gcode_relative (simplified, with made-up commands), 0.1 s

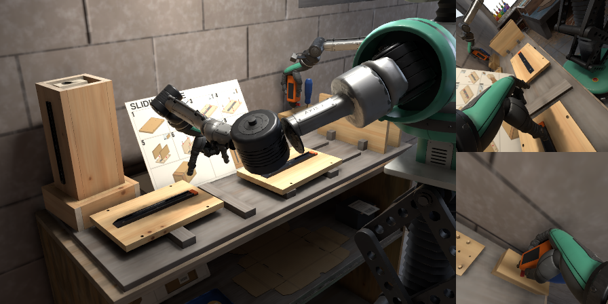R 687 -370 994, 5 -2 -100, 99 -15 5, 36, tips 7 18 124, 21 68 125, 5 70 126, -12 73 122, -28 66 109. L 472 300 971, 0 0 -100, 16 99 0, 72, tips 15 13 123, 15 -106 124, 6 -44 74, -10 -40 66, -21 -39 59. Base. Camera -309 1041 1454, 64 -67 -38, -73 -68 -3

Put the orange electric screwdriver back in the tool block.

T1 G91 G1 X0.0 Y-1.0 Z-0.5 A0.0 B0.0 C0.0 S21.5
T1 M100 (thumb) 0.1 -12.3 4.6
T1 M100 (index) 0.9 6.1 2.3
T1 M100 (middle) -0.1 3.7 1.4
T1 M100 (ring) -0.2 1.7 0.3
